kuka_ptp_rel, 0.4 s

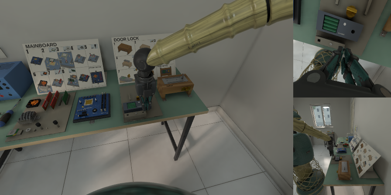R joints 132 14 57 117 123 57 58, 561 89 894, 0 0 -100, 38 -92 0, 8. Torso joints 488. Camera 132 14 1343, 73 12 -68, 16 -99 0

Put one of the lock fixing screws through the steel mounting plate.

PTP_REL {A1 -0.41, A2 5.01, A3 -0.65, A4 -6.14, A5 1.27, A6 6.15, A7 -9.19}
GRIP(0.2)
